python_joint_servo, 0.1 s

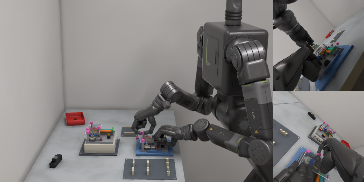R joints -1 13 -41 127 -23 -91 47, 331 -90 67, 7 -2 -100, 98 -17 7, 2, tips 17 35 106, 20 57 109, 7 45 63, -10 43 56, -22 42 51. L joints -10 20 -59 113 -54 -34 52, 266 -61 29, 52 -25 -82, -64 53 -56, 0, tips 21 -44 80, 18 -47 124, 6 -44 74, -10 -40 66, -22 -39 59. Torso joints 358. Base. Camera 614 1689 762, -14 -95 -27, -99 14 0
right.servo_j([-0.022, 0.226, -0.712, 2.213, -0.405, -1.584, 0.827])
right.gripper.move(0.002)
right.move_thumb(0.017, 0.035, 0.106)
right.move_index(0.020, 0.057, 0.109)
right.move_middle(0.007, 0.045, 0.063)
right.move_ring(-0.010, 0.043, 0.056)
right.move_little(-0.022, 0.042, 0.051)
left.servo_j([-0.182, 0.350, -1.035, 1.977, -0.936, -0.590, 0.902])
left.gripper.move(0.000)
left.move_thumb(0.021, -0.044, 0.080)
left.move_index(0.018, -0.047, 0.124)
left.move_middle(0.006, -0.044, 0.074)
left.move_ring(-0.010, -0.040, 0.066)
left.move_little(-0.022, -0.039, 0.059)
torso.move(0.358)
base.move(0.000, 0.000, 0.000)

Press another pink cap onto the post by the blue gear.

right.servo_j([-0.024, 0.218, -0.709, 2.179, -0.407, -1.557, 0.844])
right.gripper.move(0.000)
right.move_thumb(0.020, 0.054, 0.095)
right.move_index(0.022, 0.039, 0.095)
right.move_little(-0.021, 0.042, 0.051)
left.servo_j([-0.183, 0.350, -1.035, 1.977, -0.937, -0.589, 0.903])
left.move_index(0.017, -0.048, 0.124)
